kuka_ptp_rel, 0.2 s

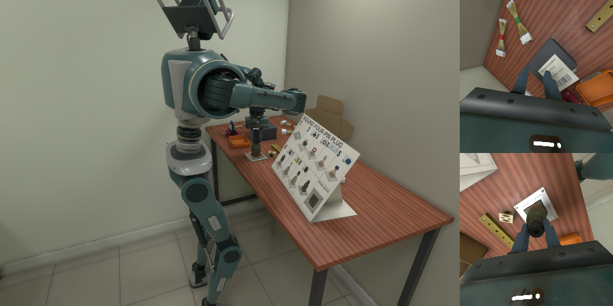R joints 75 -6 -103 88 -106 78 -156, 323 120 96, 1 1 -100, -96 27 -1, 30. L joints 78 70 -91 115 -121 69 -13, 470 337 181, 38 10 -92, -82 -41 -39, 30. Torso joints 479. Base. Camera -174 -1050 674, 26 85 -46, 95 -31 -3

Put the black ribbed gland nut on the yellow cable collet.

R: PTP_REL {A1 -0.44, A2 -0.19, A3 -0.43, A4 -0.51, A5 -0.34, A6 -0.45, A7 -0.11}
R: GRIP(20.7)
